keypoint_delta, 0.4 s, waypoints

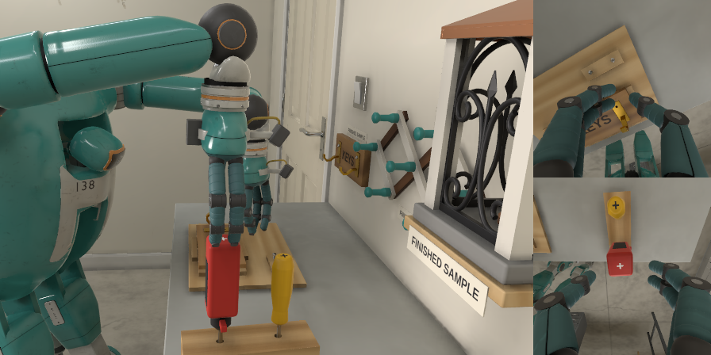R -51 218 596, -2 100 -1, 22 -1 -98, 74, tips 0 -46 146, 12 45 146, -12 45 147. L -8 353 950, 8 99 -7, -37 -4 -93, 18, tips 0 18 145, 12 -17 147, -12 -17 147. Base. Camera 471, 1 25 97, 100 -4 0

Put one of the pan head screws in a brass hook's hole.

R500500500499499505501499496t500500500i500500500m500500500 L563548487486504523483500514t500500500i500500500m500499499 B500500500
